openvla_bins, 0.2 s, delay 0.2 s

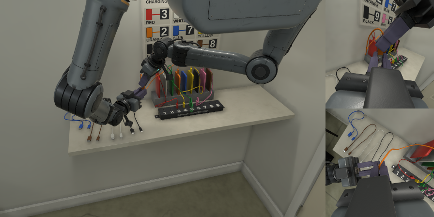R -87 -114 1094, -44 57 69, 50 -48 72, 8. L -93 -76 1106, 50 -49 71, 87 28 -41, 15. Base. Camera 1514, 1 -83 -56

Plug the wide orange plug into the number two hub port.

129 127 127 128 128 128 113 128 128 128 128 128 128 0 128 128 128
